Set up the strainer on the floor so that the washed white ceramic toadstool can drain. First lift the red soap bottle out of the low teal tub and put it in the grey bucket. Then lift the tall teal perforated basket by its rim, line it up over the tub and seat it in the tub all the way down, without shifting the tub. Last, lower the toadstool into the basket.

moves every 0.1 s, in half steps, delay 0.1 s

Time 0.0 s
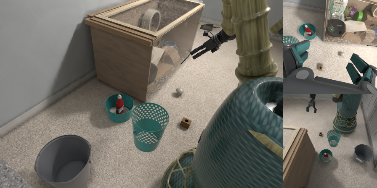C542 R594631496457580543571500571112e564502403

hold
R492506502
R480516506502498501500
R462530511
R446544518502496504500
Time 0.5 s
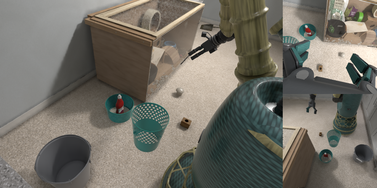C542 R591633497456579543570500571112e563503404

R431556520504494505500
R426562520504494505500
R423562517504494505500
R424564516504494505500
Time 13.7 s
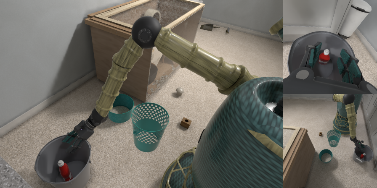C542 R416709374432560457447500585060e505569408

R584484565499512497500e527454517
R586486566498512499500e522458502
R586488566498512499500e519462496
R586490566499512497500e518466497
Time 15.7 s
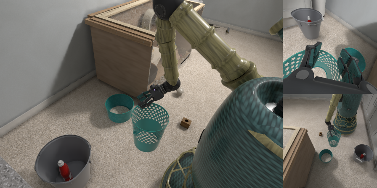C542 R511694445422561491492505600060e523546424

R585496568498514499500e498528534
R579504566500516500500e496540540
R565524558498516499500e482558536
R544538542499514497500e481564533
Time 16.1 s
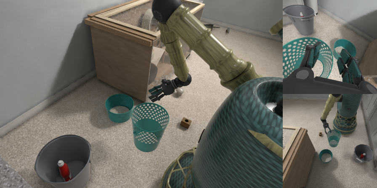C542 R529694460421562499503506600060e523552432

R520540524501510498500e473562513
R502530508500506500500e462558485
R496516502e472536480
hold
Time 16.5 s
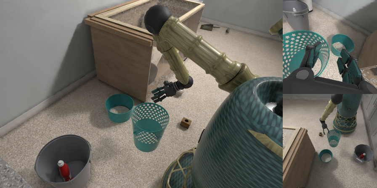C542 R532701464422563503509507599060e517565435

R500500500
hold
hold
hold
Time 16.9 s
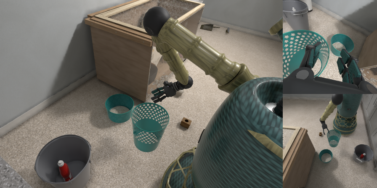C542 R532701465422562503510507599060e516567434

R496514500500500500480
R491528499
R488544500
R485552502
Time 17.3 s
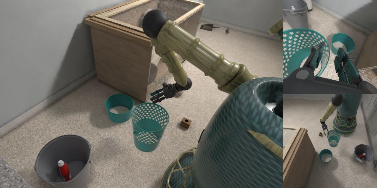C542 R531706465422562503509507599039e515569434

R483558501
R483554501
R488540500e494532510
R493524500e497518508
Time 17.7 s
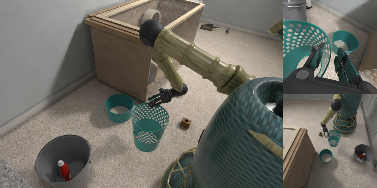C542 R527718465422562503509507599040e512580437

R497510501e500508504
hold
hold
R500498500500500500461
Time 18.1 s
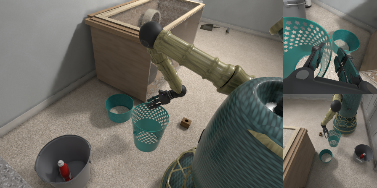C542 R527720465422562503510507599040e512583438

hold
hold
hold
hold
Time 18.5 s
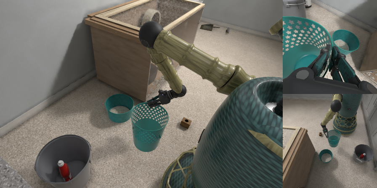C542 R527720465422562503509507599007e512583438

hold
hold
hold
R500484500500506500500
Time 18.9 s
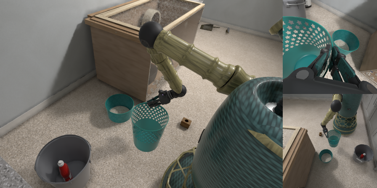C542 R527720465422562503509507599007e512583438

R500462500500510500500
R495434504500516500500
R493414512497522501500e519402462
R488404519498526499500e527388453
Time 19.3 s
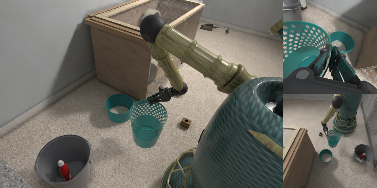C542 R526710466423562511519506598009e513575434

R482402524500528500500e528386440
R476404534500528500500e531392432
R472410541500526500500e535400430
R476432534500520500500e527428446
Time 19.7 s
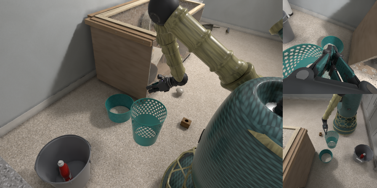C542 R522689472427563527539507592000e519550422

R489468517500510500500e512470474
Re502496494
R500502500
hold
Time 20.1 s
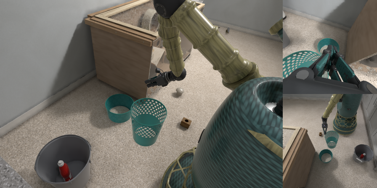C542 R520682476429563532545507589000e523541415

R503504499500498500540
R510514499499496497540
R520528498498492496540
R530544498499486494540
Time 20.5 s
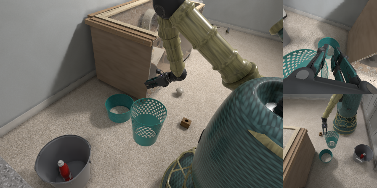C542 R521684476429564530543507590032e522542416

R536556499499482494500
R536560499497482493500e490558560
R533562497497484493481e493560557
R524564496499486494500e489562547
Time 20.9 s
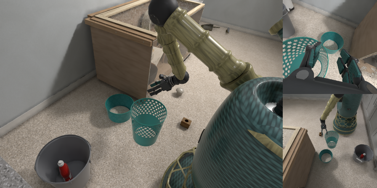C542 R529697475429567519532507595059e520553427

R513564499499490497500
R504564500499496497500
R496562502499498497500
R492558502
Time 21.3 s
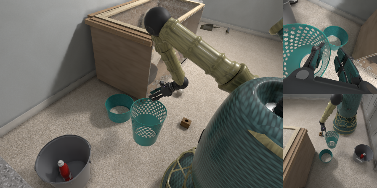C542 R531711475429569514526506596040e517567436

R492550502e493546519
R493536500
R496520500
R500508500
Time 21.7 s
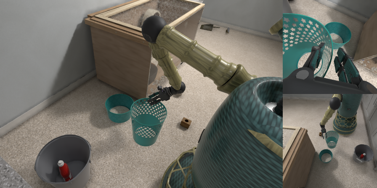C542 R529721476429569514526507596040e515577440

hold
hold
R500500500500500500460
hold
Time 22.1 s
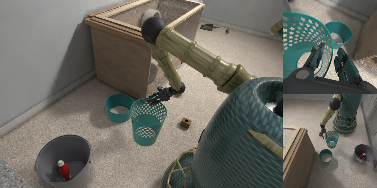C542 R529722476430570514526506596040e515579440

hold
hold
hold
R500498500
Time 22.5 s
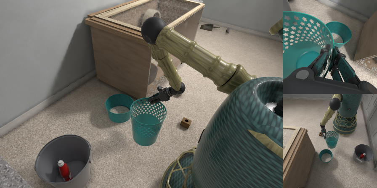C542 R529722476430569514526506596007e515579440

hold
hold
hold
R500482500500502500500
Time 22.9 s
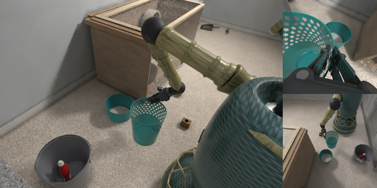C542 R529722476430569514526506596007e515579440

R499462502500506500500
R495434504499510502500
R492414509497512501500e521408463
R485402516497512501500e528394456
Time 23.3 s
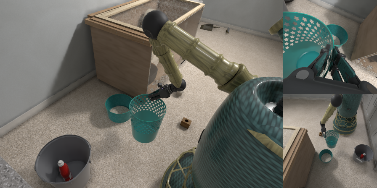C542 R529711476430569519531506595007e515571436

R476400523499514502500e532394449
R471402531499516502500e532402442
R465406537499516502500e534412443
R461412544499514502500e536420450
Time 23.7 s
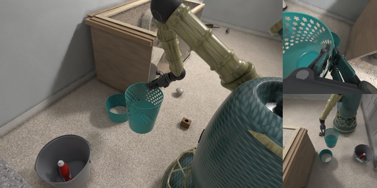C542 R523690482433570525541507591007e521548424

R455418549500514500500e534432453
R450424553501516503500e532444461
R445430560501516503500e527456472
R442442565499514502500e524468484
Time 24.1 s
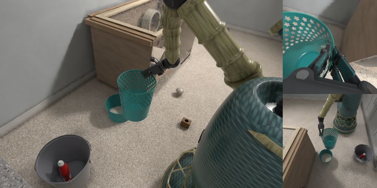C542 R513672494436569533552506585007e529533413

R438452568499514502500e518480497
R434470572499516502500e506498509
R432490573501518503500e493514522
R435522570501516503500
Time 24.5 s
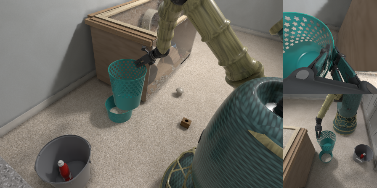C542 R499664509441570541561506579007e532529411

R443548561499512502500
R459564543499510502500
R477564526499506502500
R491552511
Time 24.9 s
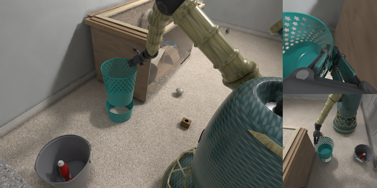C542 R488674521444569546568506573007e525540418

R499536502
R502516497
hold
hold
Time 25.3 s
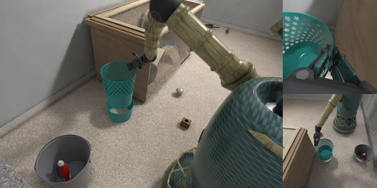C542 R487681522445569546569506573007e520547420

hold
R500514500
R500530500e491524511
R503554499e480542516
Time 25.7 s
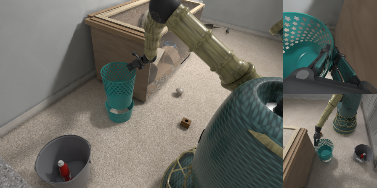C542 R487683522445569546568506573007e520548421

R503570499e474558519
R501580498499500502500e471568520
R501584498e473572521
R503578499e478566519
